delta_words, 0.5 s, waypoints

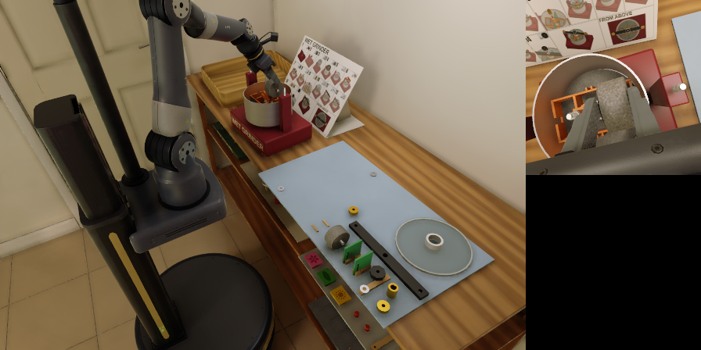R -4 578 1218, 44 86 26, 51 0 -86, 34. Base. Camera 841, -5 65 76, 100 7 0

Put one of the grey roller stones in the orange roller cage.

R down 62 close 33 B500500500
